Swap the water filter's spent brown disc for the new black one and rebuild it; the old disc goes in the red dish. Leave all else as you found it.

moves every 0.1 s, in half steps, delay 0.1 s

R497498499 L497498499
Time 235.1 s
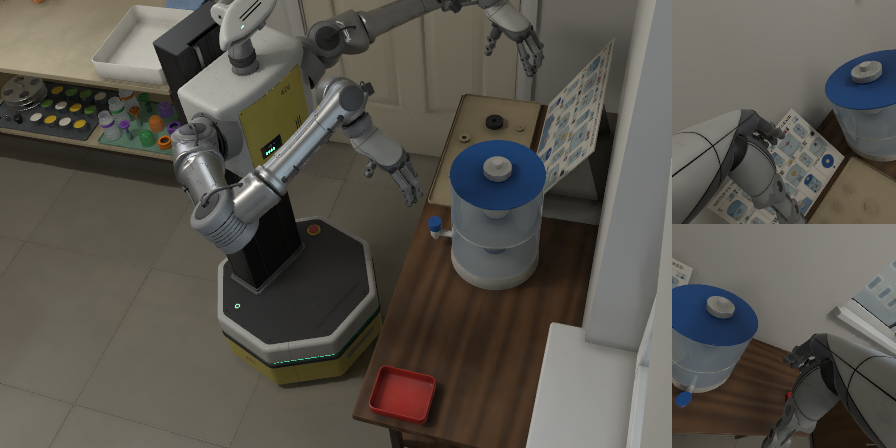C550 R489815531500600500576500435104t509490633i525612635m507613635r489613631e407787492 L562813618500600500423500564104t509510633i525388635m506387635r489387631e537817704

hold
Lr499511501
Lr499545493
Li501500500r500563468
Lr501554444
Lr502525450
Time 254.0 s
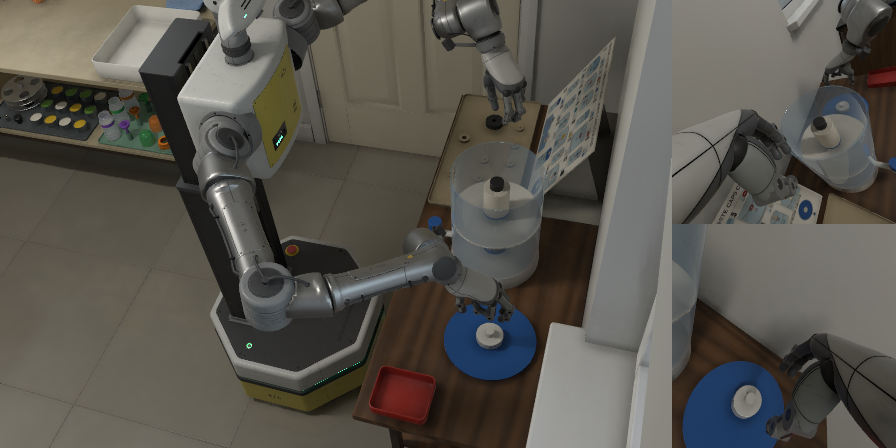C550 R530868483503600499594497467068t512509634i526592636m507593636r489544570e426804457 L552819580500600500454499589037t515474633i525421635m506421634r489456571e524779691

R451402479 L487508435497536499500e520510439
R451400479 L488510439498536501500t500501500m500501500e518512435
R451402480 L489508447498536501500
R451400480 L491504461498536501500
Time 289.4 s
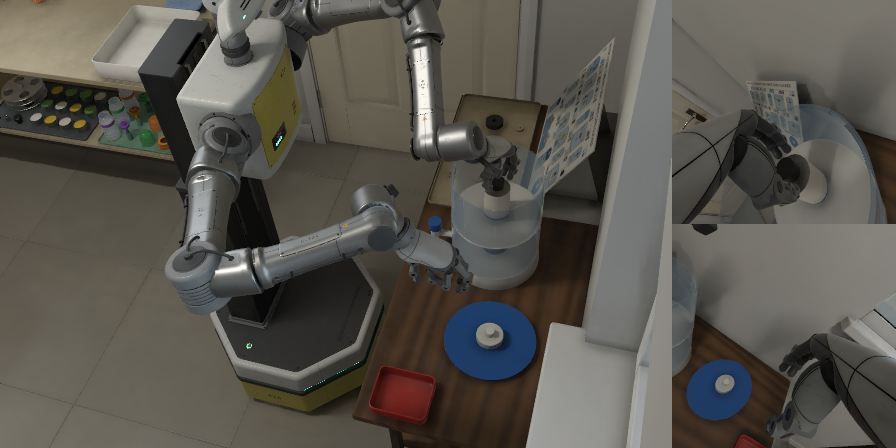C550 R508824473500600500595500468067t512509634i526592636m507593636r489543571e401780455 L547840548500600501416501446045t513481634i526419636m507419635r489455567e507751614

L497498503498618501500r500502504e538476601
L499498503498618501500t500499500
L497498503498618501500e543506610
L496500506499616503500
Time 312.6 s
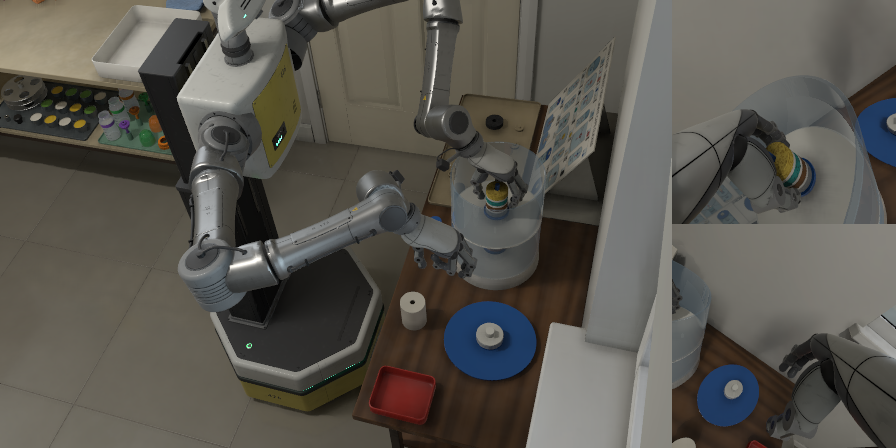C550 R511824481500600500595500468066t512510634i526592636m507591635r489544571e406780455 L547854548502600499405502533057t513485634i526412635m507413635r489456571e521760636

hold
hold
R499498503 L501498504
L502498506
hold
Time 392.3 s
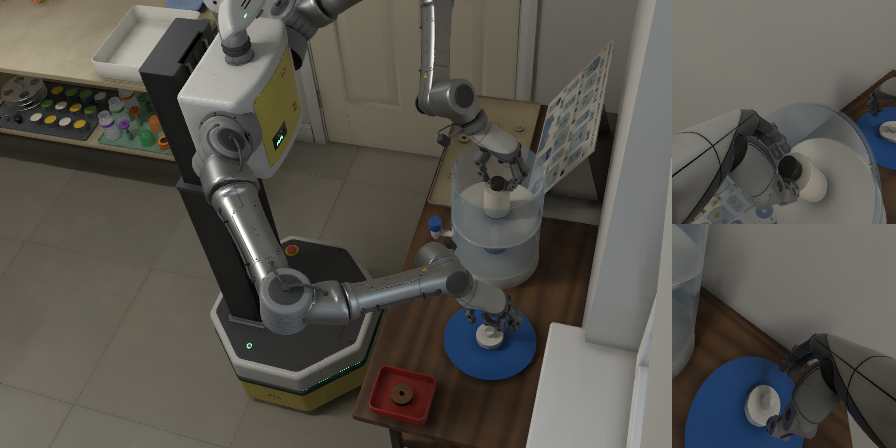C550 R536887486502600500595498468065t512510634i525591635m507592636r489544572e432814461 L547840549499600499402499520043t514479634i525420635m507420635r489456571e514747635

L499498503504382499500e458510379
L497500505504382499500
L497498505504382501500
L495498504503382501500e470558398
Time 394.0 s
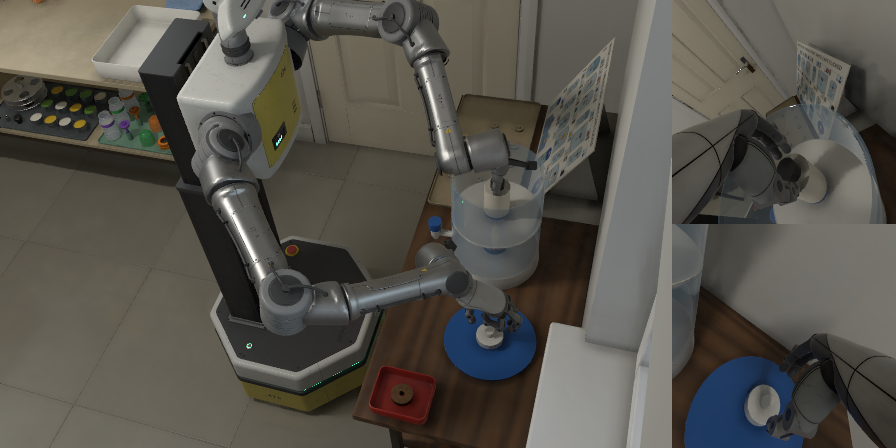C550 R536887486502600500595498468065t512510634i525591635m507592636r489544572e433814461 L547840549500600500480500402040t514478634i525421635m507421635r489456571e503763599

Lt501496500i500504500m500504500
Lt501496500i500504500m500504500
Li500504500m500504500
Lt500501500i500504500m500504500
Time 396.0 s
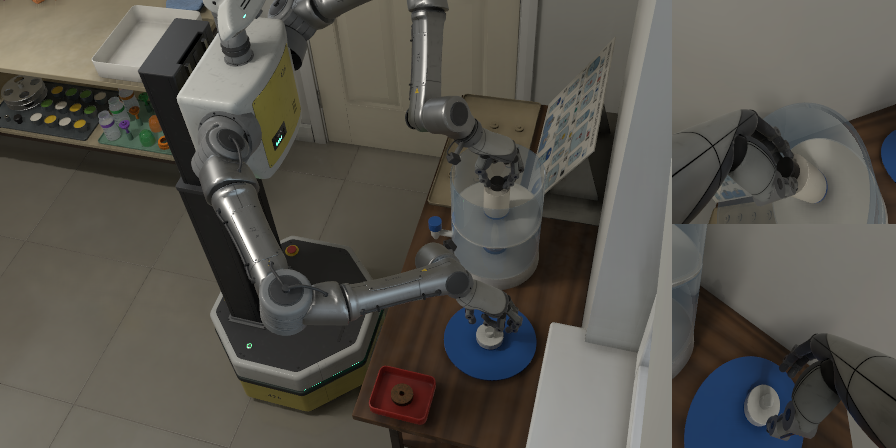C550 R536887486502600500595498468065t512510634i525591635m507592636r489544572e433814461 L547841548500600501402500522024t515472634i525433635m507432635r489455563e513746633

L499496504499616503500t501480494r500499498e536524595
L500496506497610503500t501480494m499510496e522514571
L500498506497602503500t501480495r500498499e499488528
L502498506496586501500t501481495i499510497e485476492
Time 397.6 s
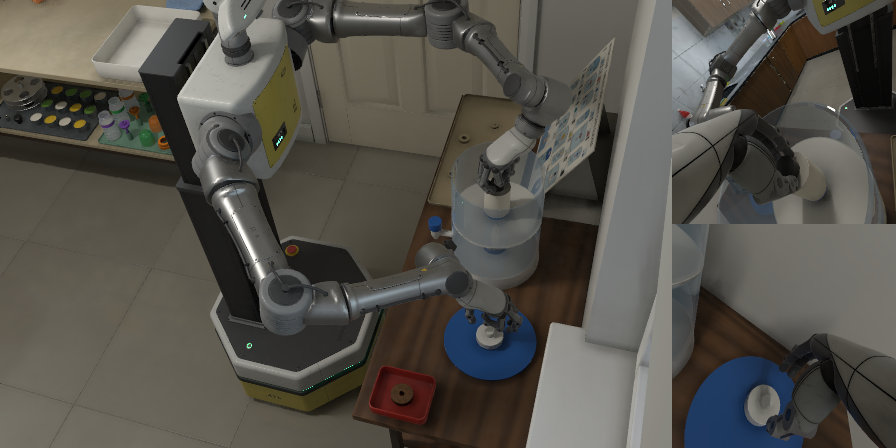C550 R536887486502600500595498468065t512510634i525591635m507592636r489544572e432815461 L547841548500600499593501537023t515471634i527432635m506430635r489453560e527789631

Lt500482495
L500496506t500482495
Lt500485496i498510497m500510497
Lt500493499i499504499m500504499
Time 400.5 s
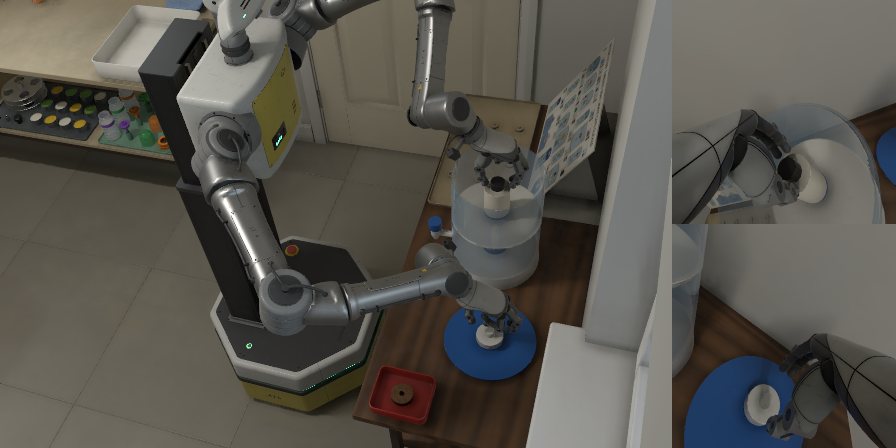C550 R536887486502600500595498468065t512510634i525591635m507592636r489544572e432814461 L548840548499600498400499495044t514479634i526420635m507419635r489457571e515751630

L495498504504390501500e465536394
L495500504503390501500
L494498502503400501500
L494500502503438501500
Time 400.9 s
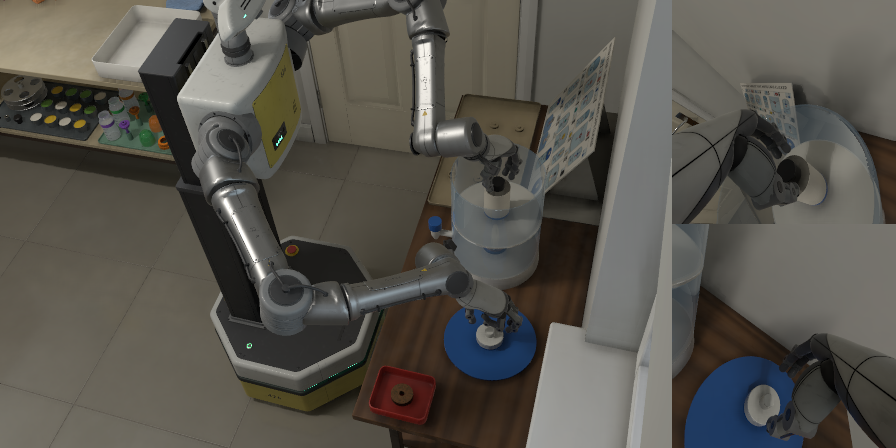C550 R536887486502600500595498468065t512510634i525591635m507592636r489544572e433814461 L548840549501600499433499426044t514479634i526420635m507419635r489457571e509756611

L494500502503476501500
hold
hold
L497498503
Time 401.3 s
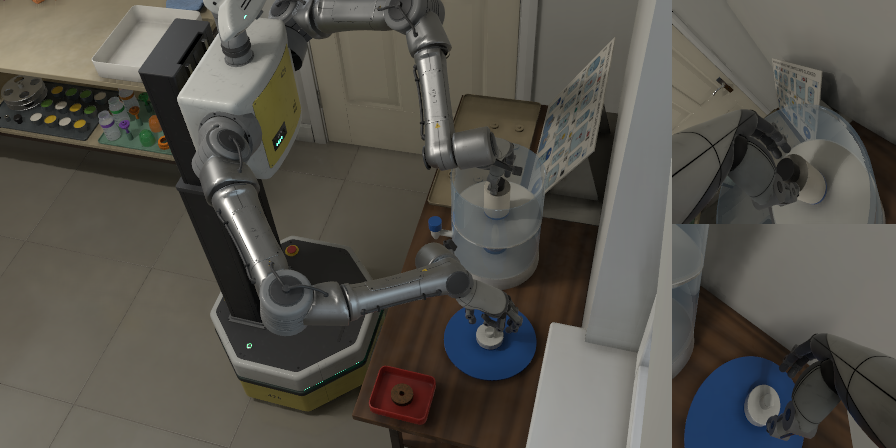C550 R536887486502600500595498468065t512510634i525591635m507592636r489544572e433814461 L548840549500600500456500410044t514479634i526420635m507419635r489457571e507761605

Lt500501500
Lt500497500i500503500m500503500
L497500503t501496500i500504500m500504500
Li500504500m500504500
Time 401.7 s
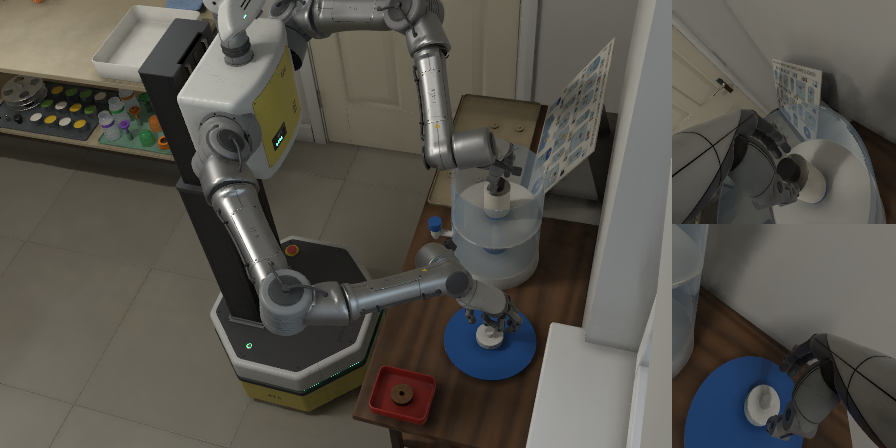C550 R536887486502600500595498468065t512510634i525591635m507592636r489544572e433814461 L547840549500600500456500410043t514479634i526420635m507419635r489457571e507761605

Lt500497500i500504500m500504500
Lt500497500i500504500m500504500
Li500504500m500504500
Lt500502500i500504500m500504500
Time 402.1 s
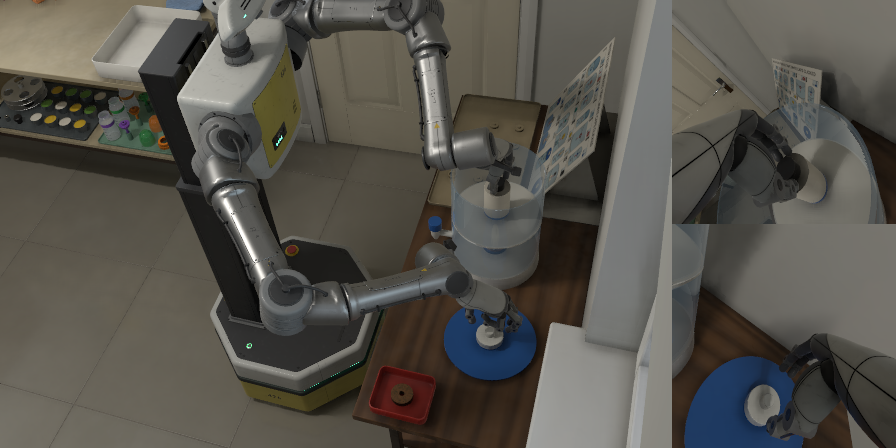C550 R536887486502600500595498468065t512510634i525591635m507592636r489544572e433814461 L547841549500600500455500410033t514475634i526426635m507425635r489457571e507761605

L497498503i500504500m500504500
Li500504500m500504500
Li500504500m500504500
L499498503i499500500m500504500
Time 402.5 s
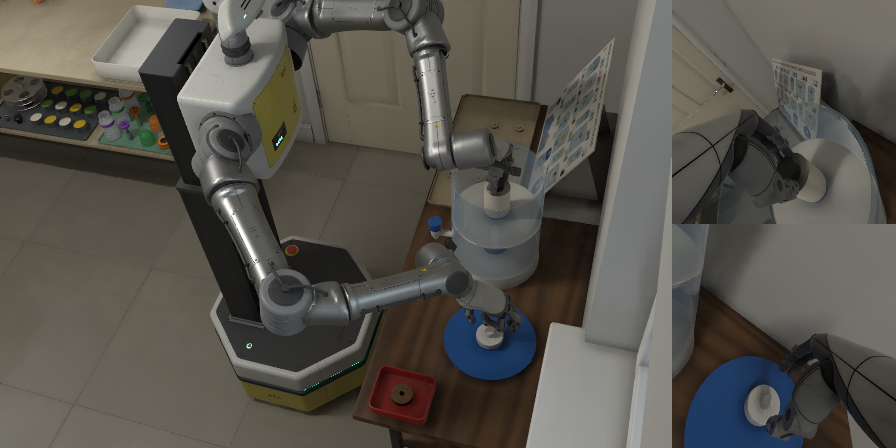C550 R536887486502600500595498468065t512510634i525591635m507592636r489544572e433814461 L547841549500600500456500410030t514477634i526430635m506430635r489457571e507761605

Lt500498500i500501500m501500500
Lt500493499i500503499m500501499r500500498
Lt501492499i500504499m500502499r500500497
Lt500493499m500503499r500500497
Lt500495499i499504499m500504499r500500497
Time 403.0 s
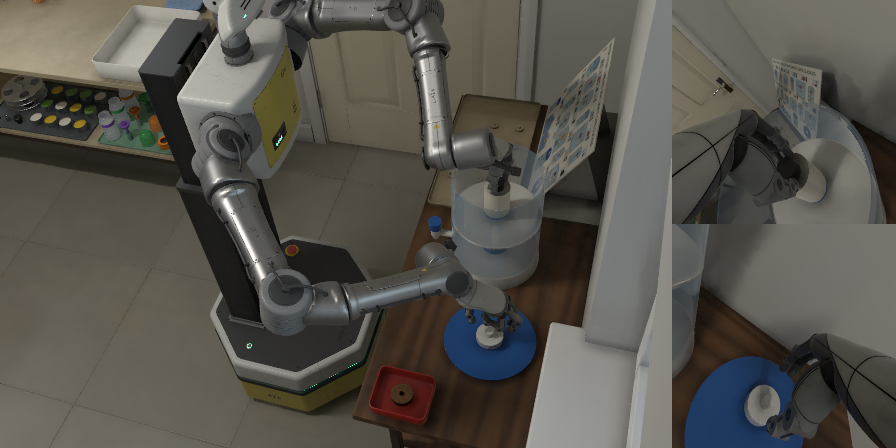C550 R536887486502600500595498468065t512510634i525591635m507592636r489544572e433814461 L547841549500600500455500410026t515473634i526431635m507430635r489457569e507761605

Lt500495499r500500497
L499498503500502500500t500495499r500500497
Lt500494499r500500497
L497498503500504500500t500494499r500499497
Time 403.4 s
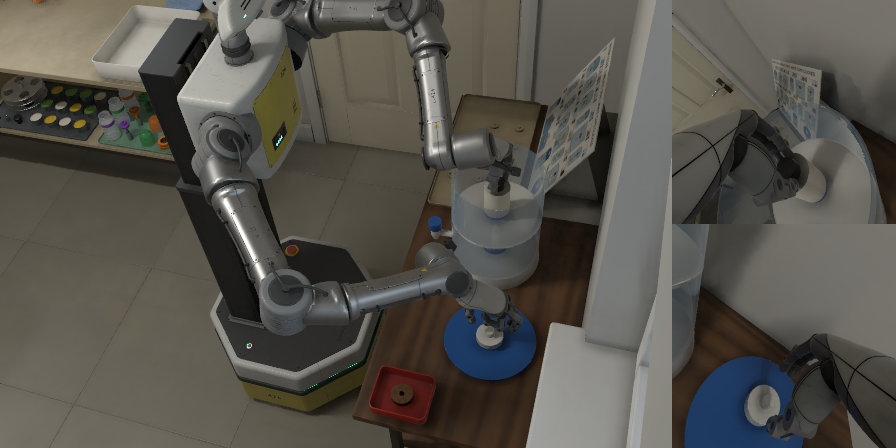C550 R536887486502600500595498468065t512510634i525591635m507592636r489544572e433814461 L547841549500600501455501411026t515473634i526431635m507431635r489456565e507761605

L499498503498532501500t500494499i499505499
L499498503498572501500t500494499r500499498e515466544
L499498503499600498500t500494499r500499498
L497498503499608498500t500494499r500499499
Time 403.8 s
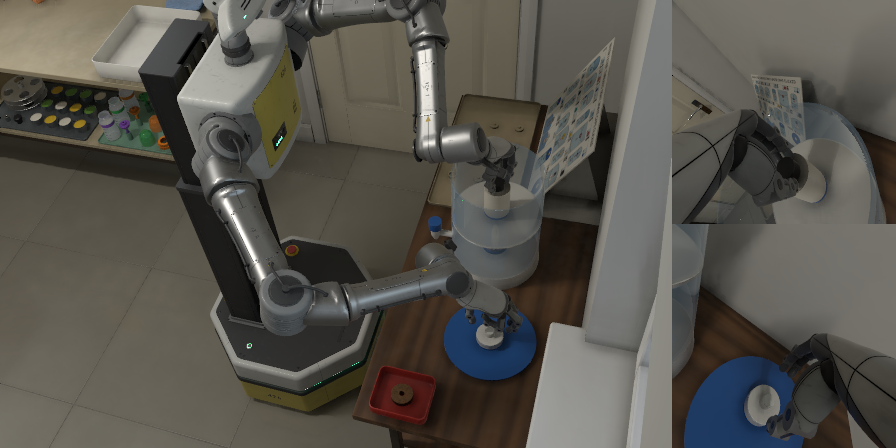C550 R536887486502600500595498468065t512510634i525591635m507592636r489544572e433814461 L547841548500600500422501438026t515474634i525432635m507431635r489455562e509755613

L497498503498608501500t500493499i500504499r500499499e532474590
L497500503499610503500t500493499
L497498503498610501500t500494499
L497498503498610501500t499494499e538514601
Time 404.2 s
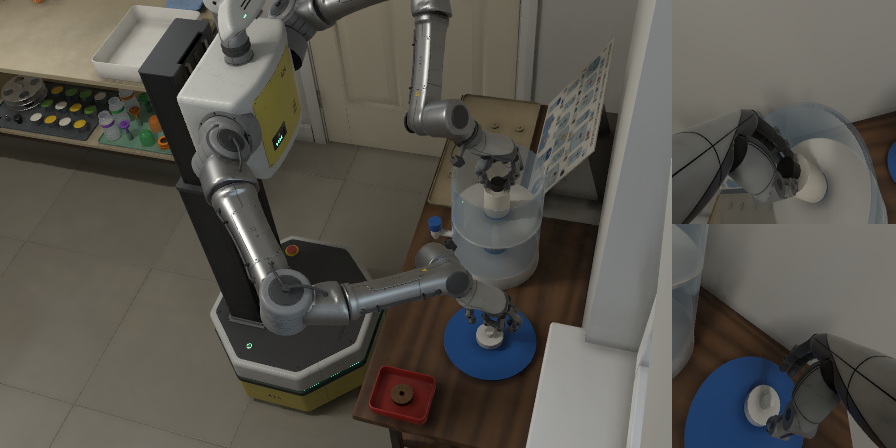C550 R536887486502600500595498468065t512510634i525591635m507592636r489544572e433814461 L547841548500600501400500501026t515473634i526431636m507431635r489454561e514751627

L497500503499610503500t499494499
L497500503499610503500t499494499e523518583
L497498505496598501500t499494499
L499498504496580501500t499494499e504500530
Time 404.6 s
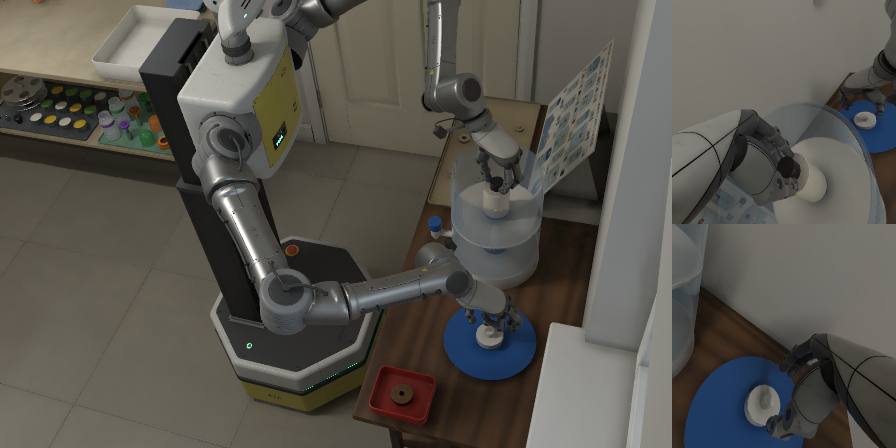C550 R536887486502600500595498468065t512510634i525591635m507592636r489544572e432814461 L547841548500600501430499571026t515473634i526431636m507431635r489454561e520753646

L499500504499566503500t499494499e489480499
L501498504499562503500t499494499
L501498504498560501500t499494499e518534509
L501498504498560501500t499494499e546594535
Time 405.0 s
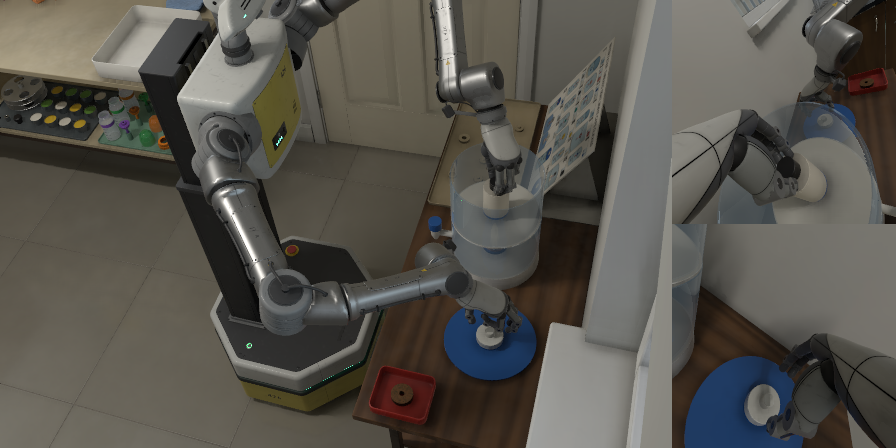C550 R536887486502600500595498468065t512510634i525591635m507592636r489544572e432815461 L546841548500600501471499596026t515473634i526431636m507431635r489454561e519750649

L502500506498560501500t499493499e555630539
L499500504501570502500t499493499e547644516
L497498505501590502500t499494498i499505498
L497498505501604502500t499495498i499507498
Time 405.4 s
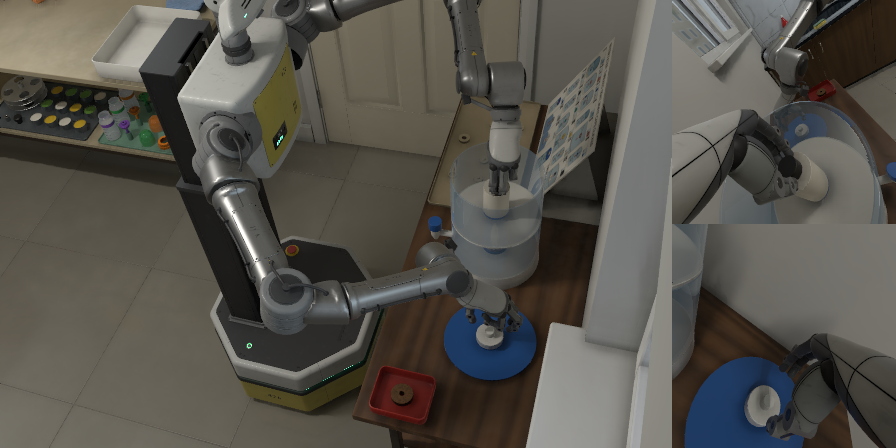C550 R536887486502600500595498468065t512510634i525591635m507592636r489544572e432814461 L547841548501600500518500598025t515472634i526430636m507432635r489454561e528771655

L495498504501610502500t499496499
L496500506501612502500t499496499e485550372
L496500506503612501500t498498500i499507498m501500500r500500501
L496498508503588501500t498497500e460506368
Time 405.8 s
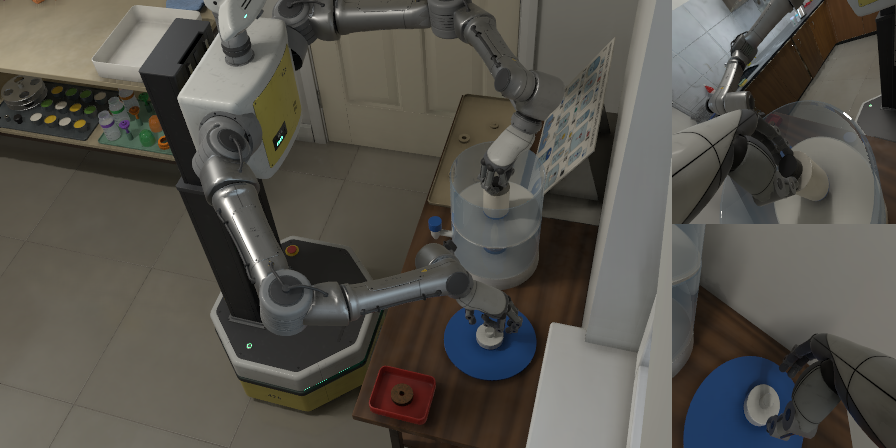C550 R536887486502600500595498468065t512510634i525591635m507592636r489544572e432814461 L547841548500600499587501549025t515472634i526430636m507432635r489454561e527789633

L496498508503546501500t498496499i499508498m500502499
Lt499494499i499506499
Lt499494498
Lt499494498r500500499
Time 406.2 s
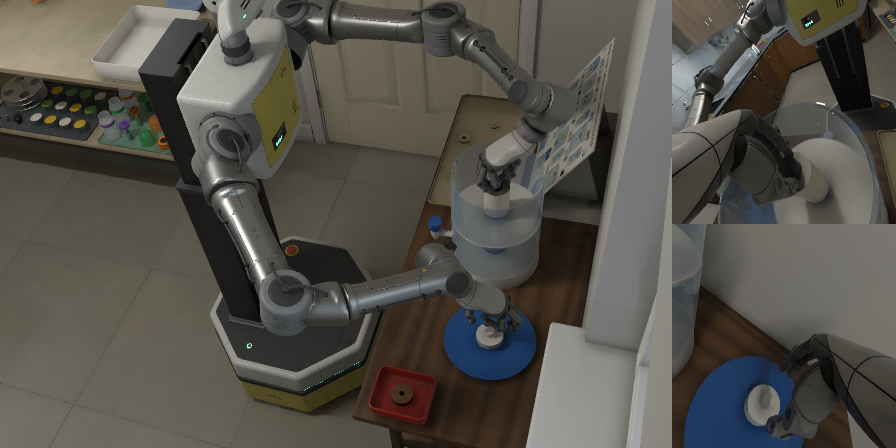C550 R536887486502600500595498468065t512510634i525591635m507592636r489544572e433814461 L546841548499600499595502530025t515473634i526431636m507432635r489454562e524788624

L497498505500500500500t499495499
Lt498495499i499507498
L497498505t498495499
Lt498494499i499506498
R499504503t500499500i500501500m500501500 Lt499496499i499503499m500501500
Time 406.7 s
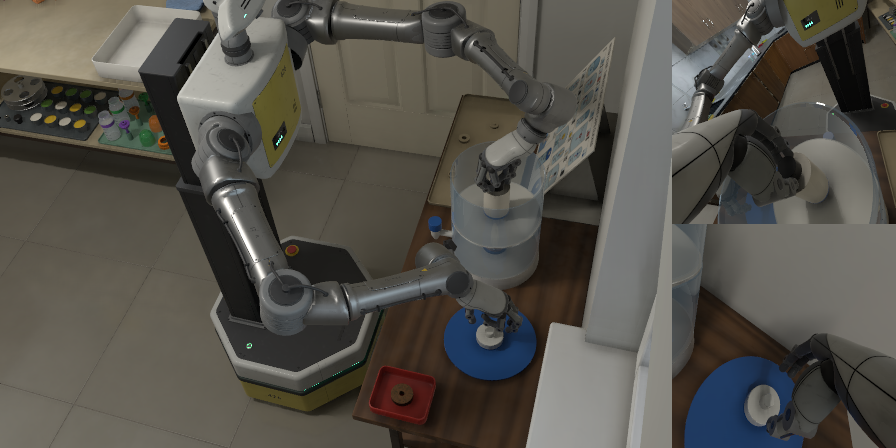C550 R536887486502600500595498468065t512510634i525591635m507592636r489544572e433814461 L546841548498600499596502530025t515473634i526431636m507432635r489454561e524789624

R497524505 L499498504501498497500t500499500i500501500m500501500
R497544505 Lt500501500i500499500m500499500
R497554505 L499498504501498497500
R499550504 L499490504t500501500i500499500m500499500
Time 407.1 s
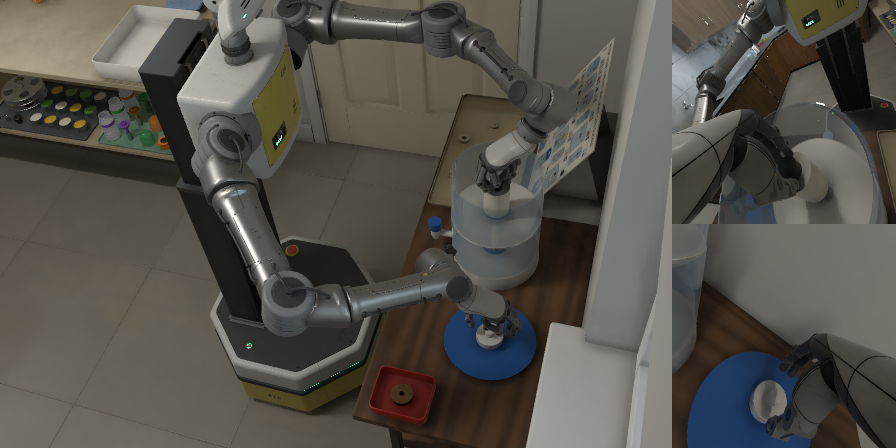C550 R536893486502600500595498468067t512509634i525592635m507593636r489544572e433817462 L546841548499600500595501530028t515474634i526430636m506431635r489454561e524788624

R498540507 L497472505t500502500i500499500m500499500
R497526505 L499452511t499504500i500496500m500496500
L500430525t499507500i500490499m500489499r500501504
L503426539499496498500m500490500r500502507
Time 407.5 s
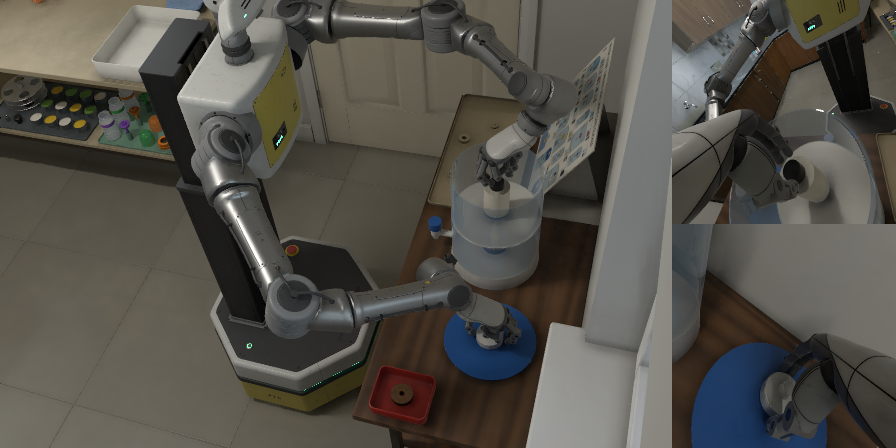C550 R536901487502600500595498468067t512509634i525592635m507593636r489544572e434822463 L547834549499600500595500531033t514477634i526426636m507428635r489454561e524786624

L505448547500486500500t500503500i500495500m500494500r500502507e510470549
L505474547500476500500t500499500r500501506
L504490543501468502500
L504494543501462502500
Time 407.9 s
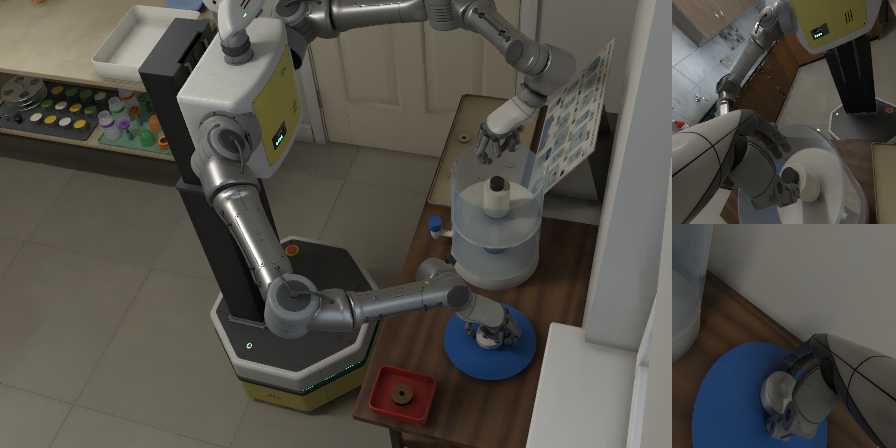C550 R536901487502600500595498468067t512509634i525592635m507593636r489544572e434822463 L548825558501600500591499542045t514480634i526419636m507419635r489457570e527779636

L506494555498460501500r500500501
R499498503 L508494567498460501500e508492599
L510494575498462501500e501486597
L510494575500462500500
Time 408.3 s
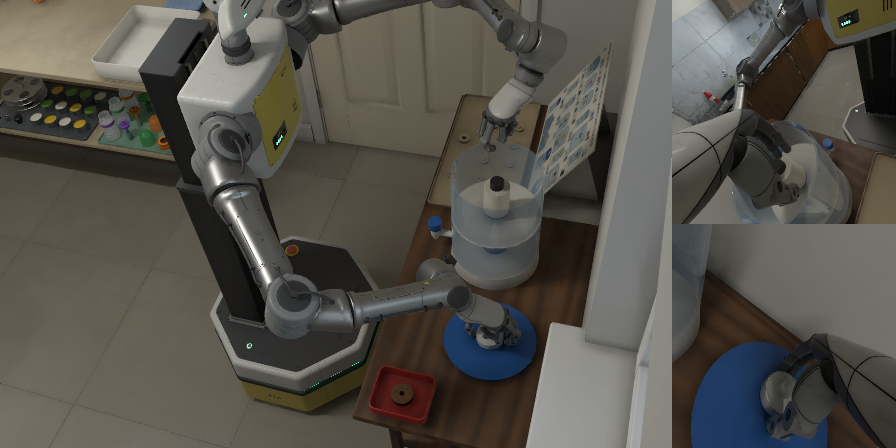C550 R536901487502600500595498468067t512509634i525592635m507593636r489544572e434822463 L550824569500600500576500565044t514479634i526419636m507419635r489457571e529778656

L510494573500460500500
L510494573500460500500
L510494573498462501500
L510494573498462501500e477488582
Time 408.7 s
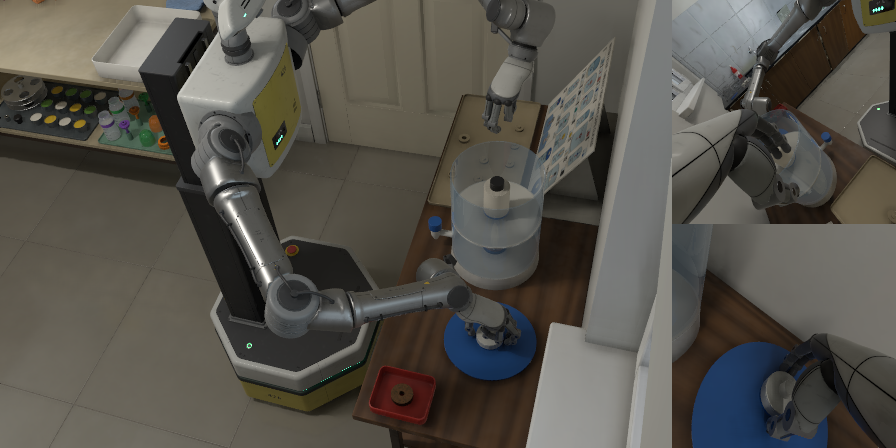C550 R536901487502600500595498468067t512509634i525592635m507593636r489544572e434822463 L553823583500600501554499584044t514479634i526419636m507419635r489457571e527774676

L510494573500462500500e472480575
L509492571500462500500
L509494571500462500500
L509496571500460500500
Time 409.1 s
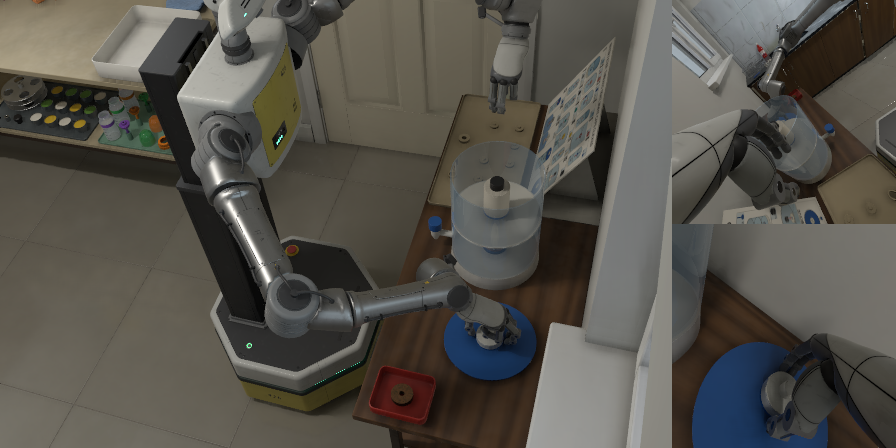C550 R536901487502600500595498468067t512509634i525592635m507593636r489544572e434822463 L555822598500600500529500596044t514479634i526419636m507419635r489457571e521771694

L510496573500460500500
L509492571500462500500
L509494571500462500500e461486553
L510494566500464500500
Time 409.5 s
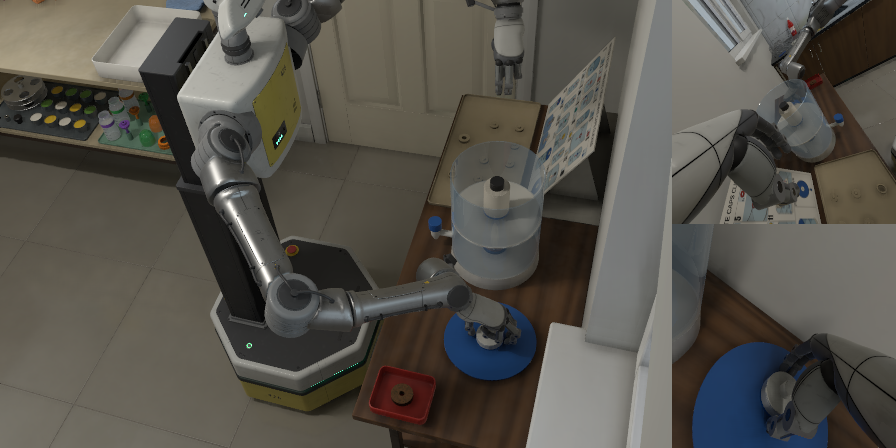C550 R536901487502600500595498468067t512509634i525592635m507593636r489544572e434822463 L557822612500600500502500600044t514479634i526419636m507419635r489457571e513768709

L506494557500468500500
L503496541500476500500
L501498521
L500498506
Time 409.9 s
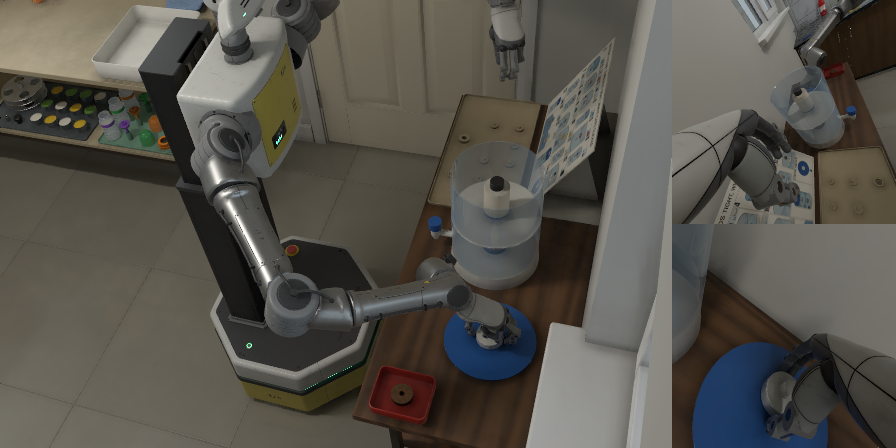C550 R536901487502600500595498468067t512509634i525592635m507593636r489544572e434822463 L559821623500600500481500598044t514479634i526419636m507419635r489457571e505766718

hold
hold
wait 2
L497498499
hold
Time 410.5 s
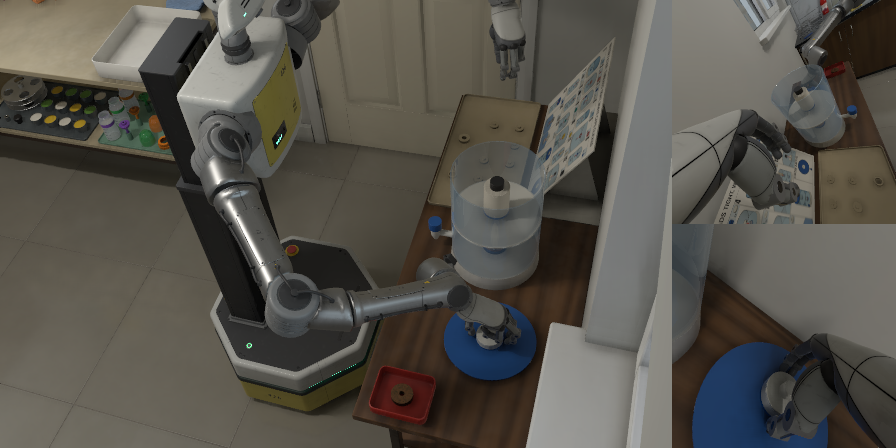C550 R536901487502600500595498468067t512509634i525592635m507593636r489544572e434822463 L559821623500600500481500598044t514479634i526419636m507419635r489457571e504766719

hold
hold
R497498499t500501500i500499500m500499500
R499498496t501505500i500496500m500495500
R499498496i500495500
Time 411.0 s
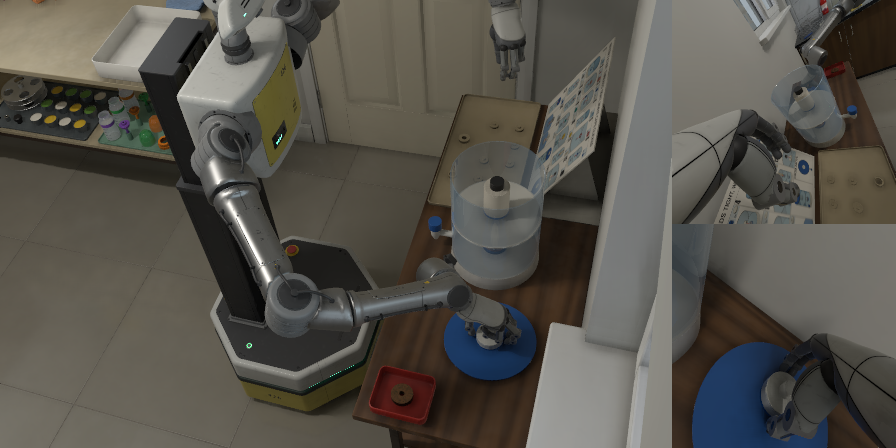C550 R536901487502600500595498468067t512509634i526592635m507593636r489544572e434822463 L559821623500600500481500598044t514479634i526419636m507419635r489457571e505766718

Rt501505500i500495500m500495500
Rt500499500i500495500m500494500
Ri500495500
Rt500501500i500499500m500499499
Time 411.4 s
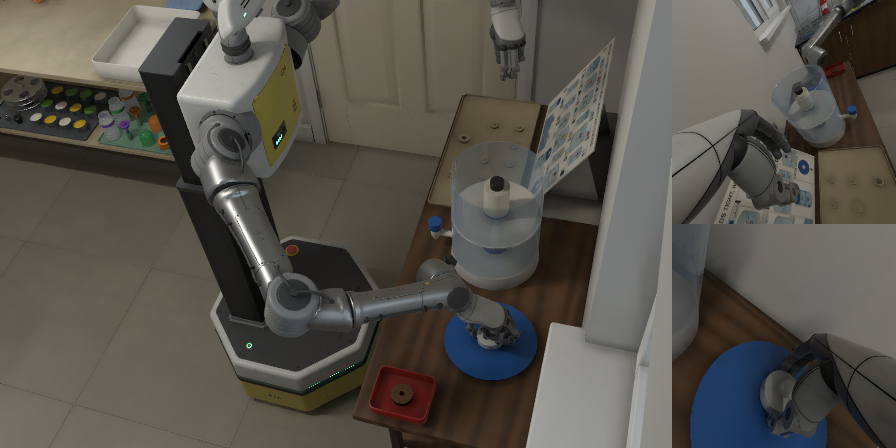C550 R536901486502600500595498468057t512512634i526586636m507586636r489544572e434822463 L559821623500600500481500598044t514479634i526419636m507419635r489457571e505766718

Rt501510500i500499500m500499499r500500499
Rt501517499i500496500m500496499r500500497
Rt501520498i499492499m500493499
Rt501517498m500492499r500500497
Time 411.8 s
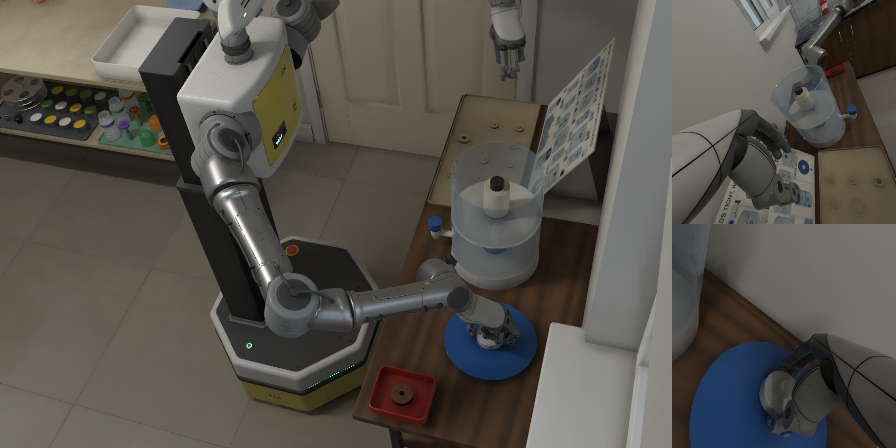C550 R536901486502600500595498468055t513515634i526586636m507586635r489544570e434822463 L559821623500600500481500598044t514479634i526419636m507419635r489457571e505766718

R498494501t501518497i499489498m500489498r500500497
R498476501t501518498r500500497
R498452501t501518498m500490498r500500497
R498424501t501519497i499491499m500491498r500501497
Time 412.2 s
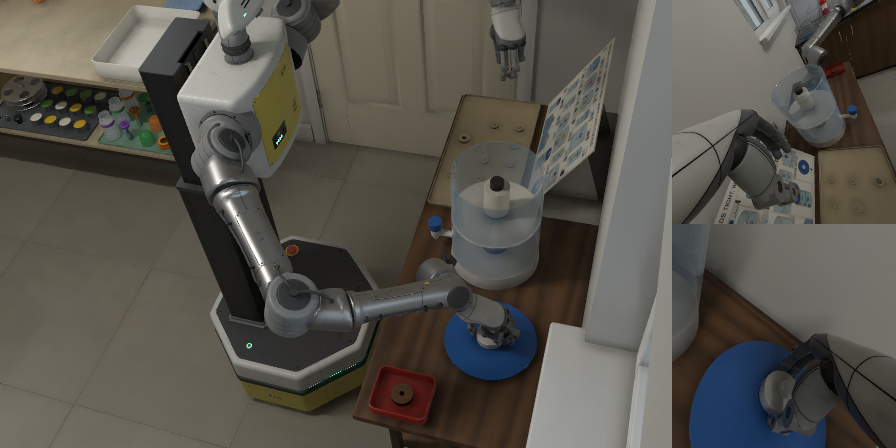C550 R536900486502600500595498468054t513515634i526584635m507585636r489544566e434821463 L560821623500600500481500598044t514479634i526419636m507419635r489457571e505766718

R498402501t501519497r500501497
R499390504t501519497r500501497
R499384504t501519497r500501497
R499382504t501519497
